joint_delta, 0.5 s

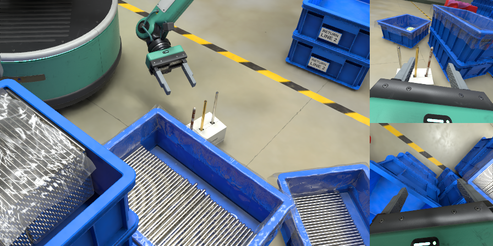R joints 82 16 -83 91 -97 95 -106, 577 11 466, 0 0 -100, 0 100 0, 110. L joints -3 69 -69 112 -58 -77 -48, 367 456 209, 90 34 -27, 35 -94 0, 70. Torso joints 135. Camera 1187 323 977, -66 12 -74, 12 99 6

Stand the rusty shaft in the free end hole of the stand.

done
